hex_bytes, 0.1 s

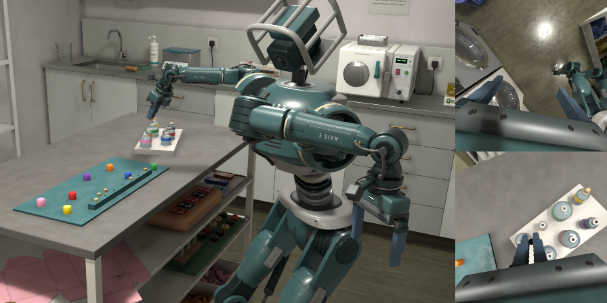R -290 562 2098, -42 88 21, 46 1 89, 10. L 312 503 943, 0 100 0, -39 0 92, 110. Base. Camera 706, 1 32 95, 100 -4 0

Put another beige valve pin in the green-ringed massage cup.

85F8E684C7DD7F884AFFD800800800800800800000800800800
